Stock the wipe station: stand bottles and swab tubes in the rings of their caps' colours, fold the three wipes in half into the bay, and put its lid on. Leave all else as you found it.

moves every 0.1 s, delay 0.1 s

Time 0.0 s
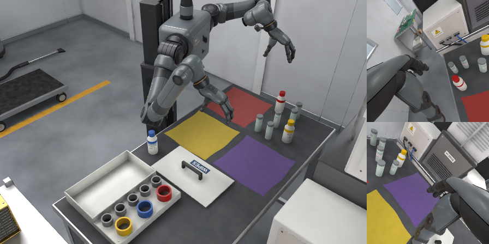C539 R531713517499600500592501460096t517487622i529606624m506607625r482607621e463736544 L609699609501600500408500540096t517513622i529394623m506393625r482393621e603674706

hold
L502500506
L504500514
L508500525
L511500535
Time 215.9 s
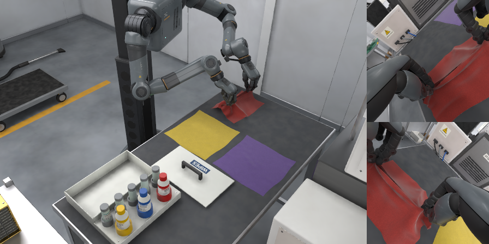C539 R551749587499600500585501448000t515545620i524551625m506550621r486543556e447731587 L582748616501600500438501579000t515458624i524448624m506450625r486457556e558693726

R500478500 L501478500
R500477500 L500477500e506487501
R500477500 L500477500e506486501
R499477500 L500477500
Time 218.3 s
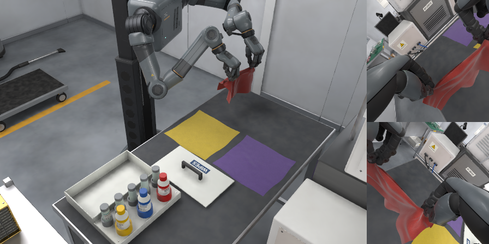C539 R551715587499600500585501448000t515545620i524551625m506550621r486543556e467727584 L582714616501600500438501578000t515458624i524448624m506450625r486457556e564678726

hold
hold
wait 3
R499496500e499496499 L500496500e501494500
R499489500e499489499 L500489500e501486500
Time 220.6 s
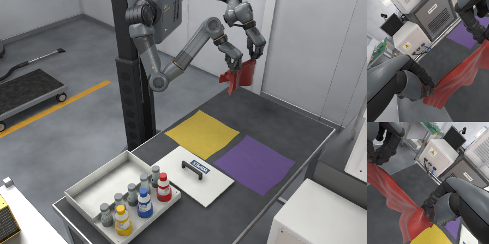C539 R554705591499600500587501451000t515545620i524551625m506550621r486543556e470717584 L584704621501600500435501576000t515458624i524448624m506450625r486457556e562667731

B500500542
B500500549
R500500500 L500499501 B500500556
B500500562
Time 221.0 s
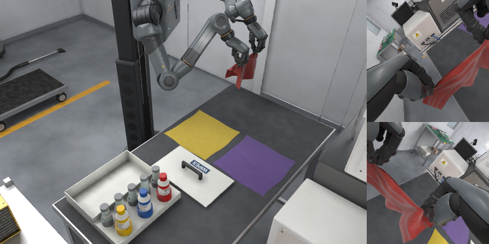C539 R564705606499600500593501464000t515545620i524551625m506551621r486543556e482717588 L589704641501600500425501566000t515458623i524448624m506450625r486457556e551667746

R500500501 L500500502 B500500568
B500500573
L500500501500499500500 B500500577
B500500580
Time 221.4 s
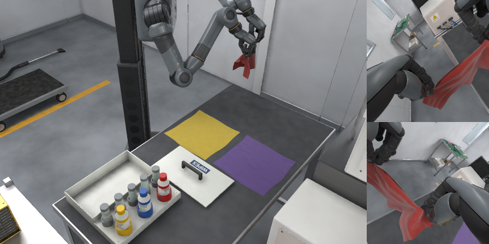C539 R575705631499600499599501485000t515545620i524551625m506551621r486543556e499717596 L592704671501600500412501548000t515458623i524448624m506450625r486457556e532667765

B500500582
B500500584
B500500585
B500500584
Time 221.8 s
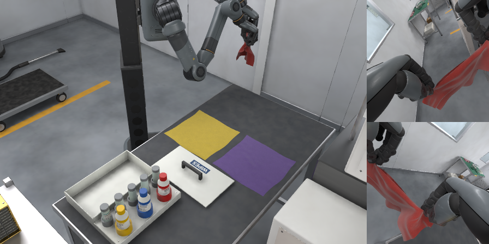C539 R580705658499600499600501507000t515546620i524550625m506551621r486543556e511717605 L588704700501600500404501528000t515458623i524448624m506450625r486457556e513667778

B500500582
Rm500492496 B500500579
B500500480
R500500499i499485492
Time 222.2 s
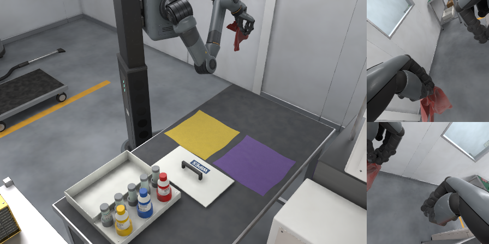C539 R578705687500600498596501528000t515546620i524550625m506551622r486543556e525717622 L577704730501600500400501506000t515458623i524448624m506450625r486457556e483667789

R503501493 L503500493
R505502488
R499499501 L499499500
Rt505520489i499486493m500493496 L495499511
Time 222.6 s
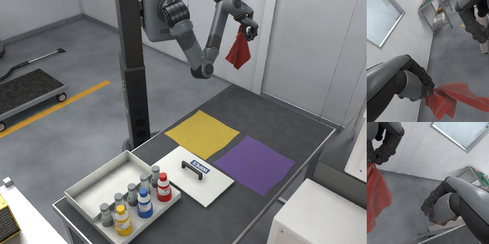C539 R581706671499600500598501518000t515547620i524550624m506551622r486543556e519717614 L584704713500600502401500517000t515458623i524448624m506450625r486457556e497667785

Rt504519489
Ri499487493m500494496
Rt504517489i499487494
R502501495t503517489m500494497
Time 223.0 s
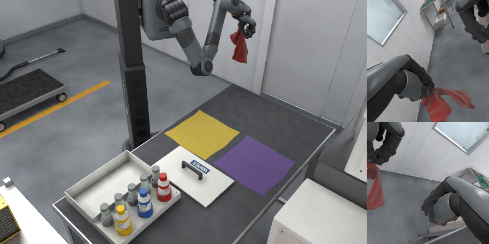C539 R580705674499600499598501519000t515548619i524551624m506552622r486543556e520717615 L583705717501600500401501515000t515458623i524448624m506450625r486457556e495667786

Rt503516489i499488494m500494497 B500500500
Ri499488495
Rt502515489i499489495m500495497
R500500500m500496498 L500500500
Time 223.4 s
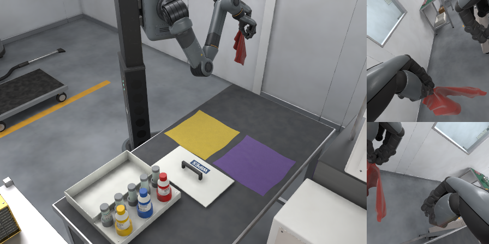C539 R580705674499600499598501519000t515547618i524550624m506552621r486543556e520717615 L583704717501600500401501515000t515458623i524448624m506450625r486457556e495667786

R501500498t502515490i499490496 L501500498
Rt503513491i499492497m500497500
Rt502506495i500496499m500501502r500501498
Rt499483504i501508503m500511507r500498504
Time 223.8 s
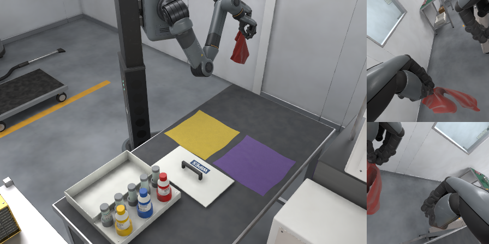C539 R580705674499600499598501519000t515545616i524550624m506552622r486543555e520717615 L583705717501600501401501516000t515458623i524448624m506450625r486457556e495667786

Rt499486504m500507506r500497511
Rt500487503m500501503
Rt500494502i500501500m500496500
Rt501497502i500498500m500496499
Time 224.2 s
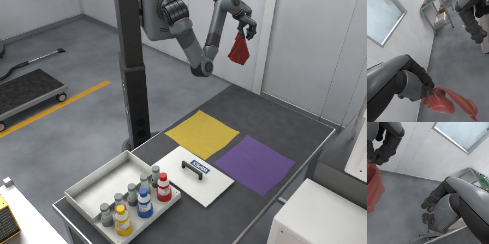C539 R580705674499600499598501519010t514531620i524557627m506558627r487540566e520717615 L583705717501600501401501516000t515458623i524448624m506450625r486457556e495667786

Rt501498502m500497499
Rt501496501i500497499m500497498
Rt502508498i499492497m500492496r500500499
Rt503521493i499488495m500487493r500500497
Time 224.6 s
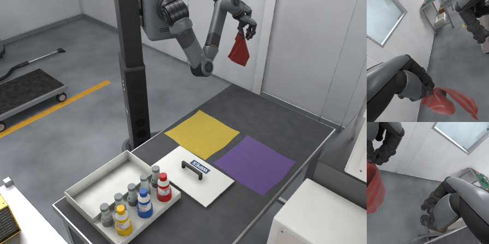C539 R580705674499600499598501519008t515528622i524551625m506553625r487540566e520717615 L583705717501600501401501516000t515458623i524448624m506450625r486457556e495667786

Rt504529489i499487493m500486491
Rt503520492i499493496m500492495r500500497
Rt500492503i501509503m500508504r500500503
Rt500496503
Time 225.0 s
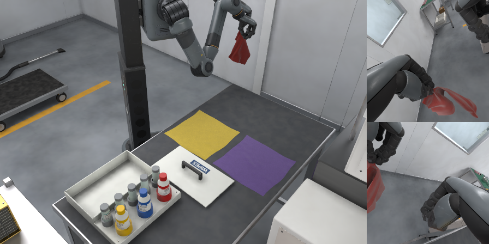C539 R580705674499600499598501519000t516537620i524548624m506546622r487540564e520717615 L583705717501600501401501516000t515458623i524448624m506450625r486457556e495667786

hold
Rt500502501m500502501
hold
Rt501503500i500499499
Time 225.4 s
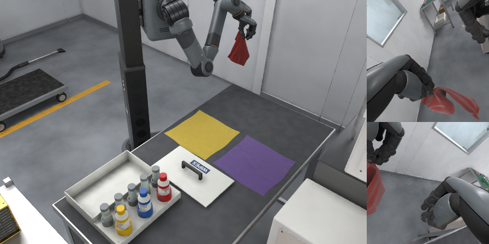C539 R580705674499600499598501519002t516534623i524553626m506552625r487540567e520717615 L583705717501600501401501516000t515458623i524448624m506450625r486457556e495667786

Rt501503500
Rm500499500
Rt500502501
Rt500503501i500499500
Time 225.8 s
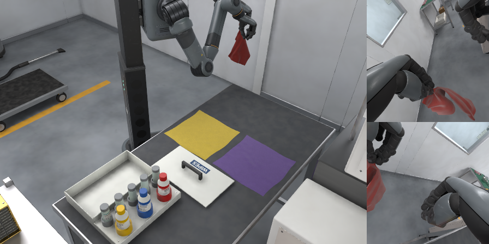C539 R580705674499600499598501519000t516538623i524552625m506552625r487540567e520717615 L583705717501600501401501516000t515458623i524448624m506450625r486457556e495667786

Rt500504501
Rt501504499i500498499m500498499
Rt502514494i499492497m500493496r500500498
Rt502518492i499490496m500492495r500500497
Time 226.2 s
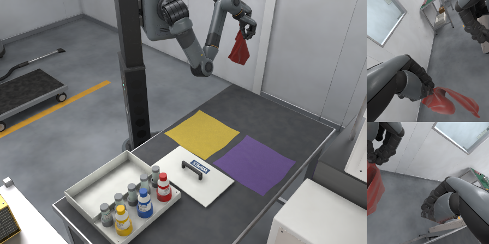C539 R580705674499600499598501519000t517541623i524551624m506550624r487540566e520717615 L583705717501600501401501516000t515458623i524448624m506450625r486457556e495667786

Rt502514495i499492497m500494497r500500497
Rt501505499i500496499m500499500r500500497
Rt501501500i500499500m500501501r500500497
Rr500500497
